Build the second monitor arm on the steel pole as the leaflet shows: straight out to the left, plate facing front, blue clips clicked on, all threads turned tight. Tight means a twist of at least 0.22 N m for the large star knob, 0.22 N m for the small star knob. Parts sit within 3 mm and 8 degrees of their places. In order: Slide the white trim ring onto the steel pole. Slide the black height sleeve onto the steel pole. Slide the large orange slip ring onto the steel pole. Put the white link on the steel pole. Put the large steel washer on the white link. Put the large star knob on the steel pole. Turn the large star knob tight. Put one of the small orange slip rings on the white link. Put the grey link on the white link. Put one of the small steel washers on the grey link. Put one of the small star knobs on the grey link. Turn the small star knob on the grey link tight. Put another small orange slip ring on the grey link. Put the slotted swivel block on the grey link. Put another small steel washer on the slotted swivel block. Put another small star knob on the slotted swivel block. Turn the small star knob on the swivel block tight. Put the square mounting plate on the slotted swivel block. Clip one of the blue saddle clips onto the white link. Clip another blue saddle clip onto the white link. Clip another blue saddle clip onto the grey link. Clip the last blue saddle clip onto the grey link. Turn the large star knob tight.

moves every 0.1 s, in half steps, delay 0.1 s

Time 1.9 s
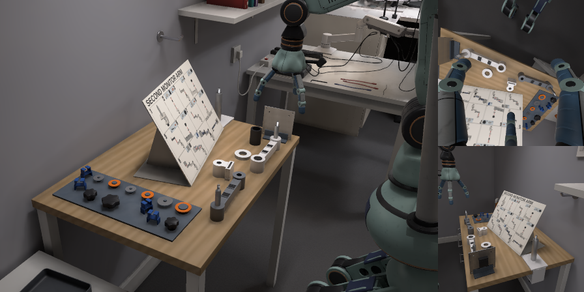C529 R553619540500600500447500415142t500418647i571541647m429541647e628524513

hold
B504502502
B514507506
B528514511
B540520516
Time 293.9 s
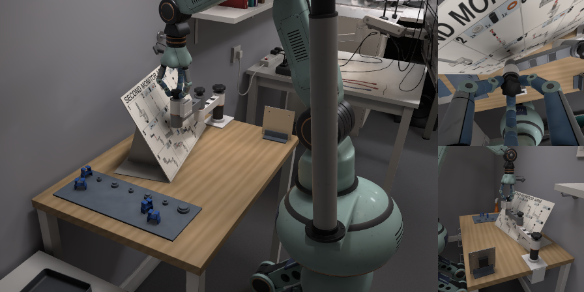C529 R472627564500600502599500512029t500477646i520511646m481511646e537532517

R500500500499598502500t500520490i474486485m524485485
R500498500500562500500t500507497i490495496m509495496
Rt500499500i501500500m499501500
R500500500500504500500t500497500i502501500m498501500
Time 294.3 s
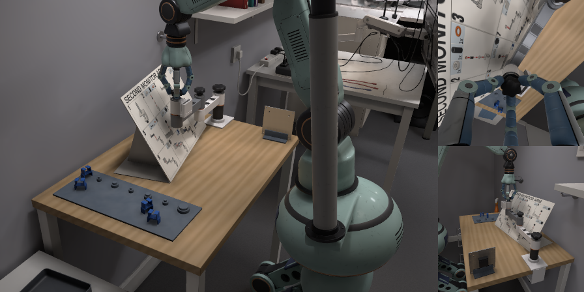C529 R472626564500600501590500457030t500477646i520512646m481511646e537532517

Rt500496500i503502500m497502500
hold
Rt500499500
Rt500499500i502501500m498501500
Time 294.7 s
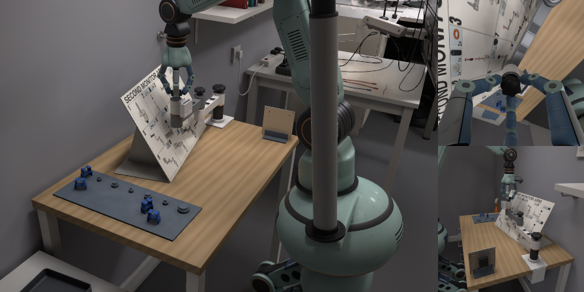C529 R472626564500600501590500456038t500473646i523514647m477513646e537532517

R500500500500492500500m498501500
R500500500500456500500t500498501
R500500500500416500500
R500500500500398500500m499500501
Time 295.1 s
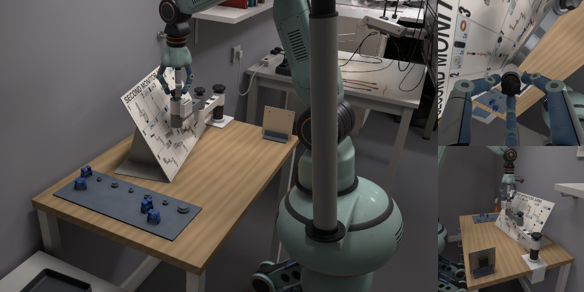C529 R472626564500600501597500478041t500471646i525514647m476514646e537532517

R500500500501396498500m499500500
R500500500501396498500
R500500500498394499500
R502500501498396499500
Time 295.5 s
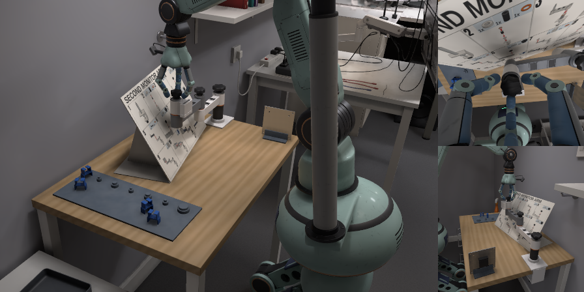C529 R472626564500600501579499561042t500470647i525514647m475514646e537532517

R502500501500394500500
R500500500500396500500
R498500499500394500500
R500500500499396498500
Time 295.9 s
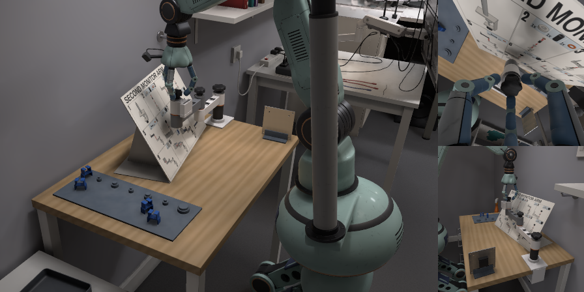C529 R472626564500600501521499598042t500470647i525514647m475514646e538532517

R500500500499396498500
R500500500500396500500
R500500500500396500500
R500500500500394500500
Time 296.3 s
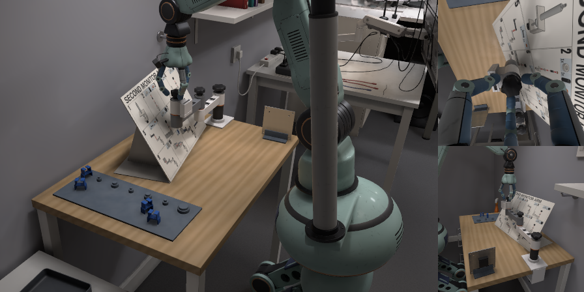C529 R472626564500600501437499578042t500470647i525514647m475514646e537532517

R500500500499396498500
R500500500499396498500
R500500500500396500500
R500500500500396500500
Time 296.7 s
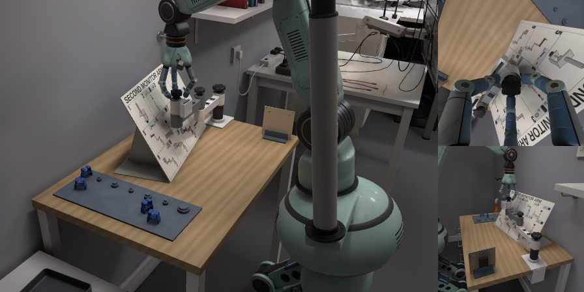C529 R472626564501600501402500519042t500470647i525514647m475514646e537532518

R500500500500396500500
R500500500500396500500
R500500500501394498500
R500500500501394498500
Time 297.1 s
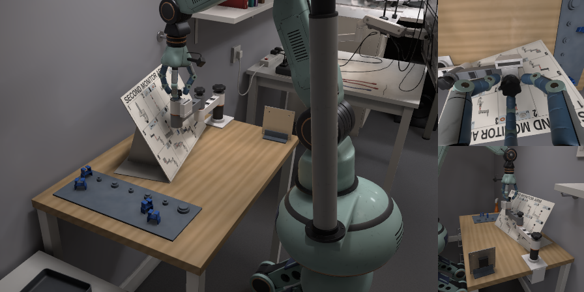C529 R472626564500600501423501436042t500470647i525514647m475514646e537532517

R500500500499396498500
R500500500498396499500
R500500500500394500500
R500500500500396500500
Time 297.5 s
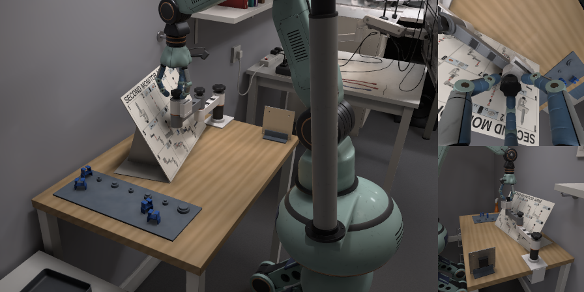C529 R472626564501600501482501402042t500470647i525514647m475514646e537532518

R500500500500394500500
R500500500500394500500
R500500500500402500500t500506500i495497500m504498500
R500500500500440500500
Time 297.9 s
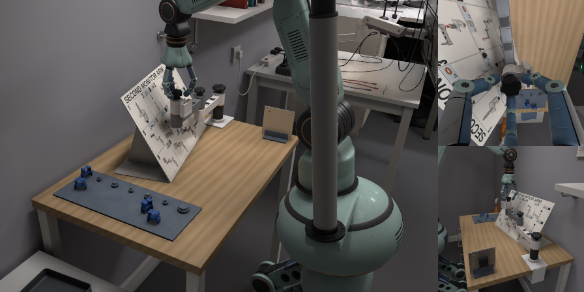C529 R472626564500600501558501418042t500471647i525514647m475514646e537532517

R500502500500480500500t500506500
Rt500501500i499500500m504498501
R500502500500500500500m504498500
Rt500507497i492495496m506496497
Rt500518492i480488489m518490490
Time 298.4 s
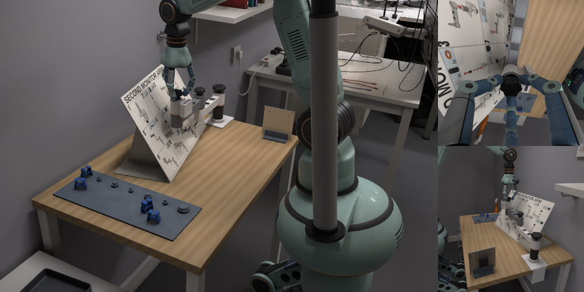C529 R472627564500600501571501430034t500475647i522513647m479512647e537532517

Rt500522490i474485485m523486486
R500500500500510500500
R500498500500548500500
R500498500500586500500
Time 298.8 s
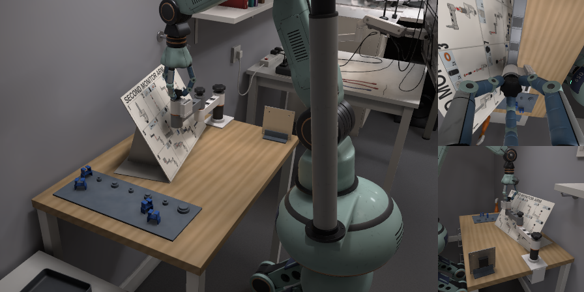C529 R472627564500600501566501425030t500478646i520512646m480512646e537532517

R500500500500602500500t500521490i475484485m524486485
R500500500500604500500t500523488i472482482m527485482
R500498500500606500500t500526486i470481479m530483479
R500498500502606501500t500527486i468481478m531482479
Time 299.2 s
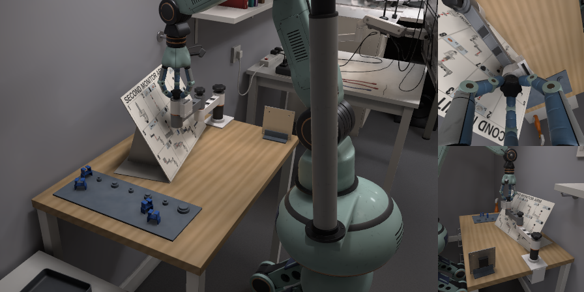C529 R472627564500600501495501400029t500478646i520512646m480512645e537532518

R501500498502604501500
R501498498500604500500
R500498500499606502500
R498500499499606502500
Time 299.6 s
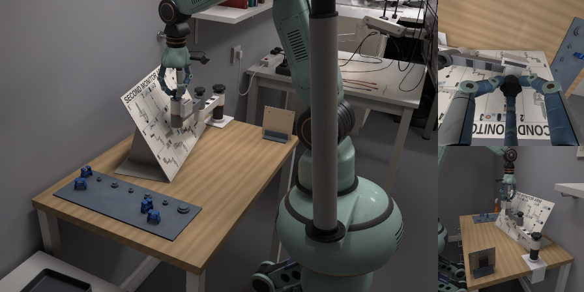C529 R472627564501600501425501434029t500478646i519512646m480511645e537532517

R500498500500604500500
R500498500500604500500
R500500500502606501500
R500498500501606502500
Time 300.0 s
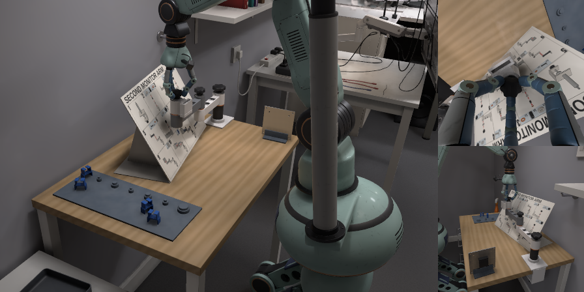C529 R472627564501600501400501506029t500478646i519512646m480511645e537532518

R500498500499606502500
R500498500499604502500
R500498500500604500500
R500498500500604500500i469480478m531482478
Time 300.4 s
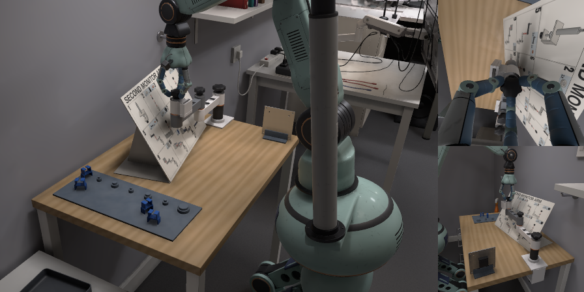C529 R472627564500600501435500576029t500478646i519512646m480511646e537532518

R500500500502606501500
R501498498502604501500
R502498499499606502500
R500498500499606502500
